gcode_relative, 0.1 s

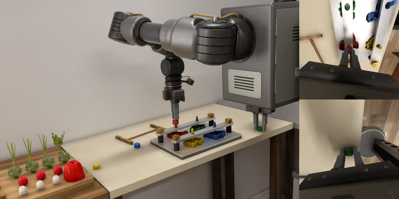R 324 -231 855, 0 0 -100, -97 -23 0, 25. L 478 104 949, 0 0 -100, -97 26 0, 8. Base. Camera -558 850 1347, 83 -50 -24, -53 -84 -8

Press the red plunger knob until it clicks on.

T1 G91 G1 X0.0 Y0.0 Z0.0 A0.0 B0.0 C0.0 S19.7
T2 G91 G1 X0.1 Y0.0 Z-2.2 A0.0 B0.0 C0.0 S8.9
